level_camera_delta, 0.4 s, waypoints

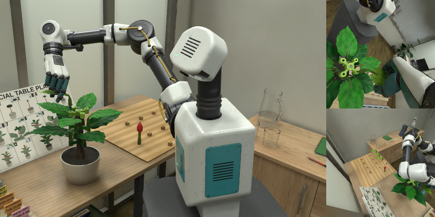R -337 466 1122, -23 96 -17, 59 0 -80, 22, tips 15 20 124, 15 69 125, 6 45 64, -10 42 57, -22 41 52. Base. Camera 823, 2 40 92, 100 -6 0

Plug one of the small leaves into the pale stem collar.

R501506500499500499485t500506499i501494499m500500500r500500500l501499501 B500500500
